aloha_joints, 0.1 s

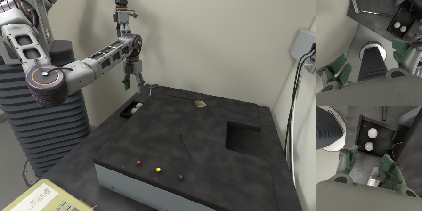R joints 21 59 -23 117 64 -104 171, 474 -346 936, 0 0 -100, 71 -71 0, 66. L joints 135 4 -125 91 -42 68 -117, 503 -71 1133, 0 0 -100, 0 -100 0, 112. Torso joints 388. Camera 256 -1142 1328, 35 78 -52, 92 -40 3
[2.348, 0.077, -2.177, 1.595, -0.732, 1.181, -2.048, 1.00, 0.365, 1.024, -0.408, 2.045, 1.112, -1.807, 2.985, 0.59, 0.388]

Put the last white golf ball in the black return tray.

[2.348, 0.077, -2.177, 1.595, -0.732, 1.181, -2.048, 1.00, 0.412, 1.021, -0.385, 2.056, 1.155, -1.874, 2.996, 0.59, 0.388]
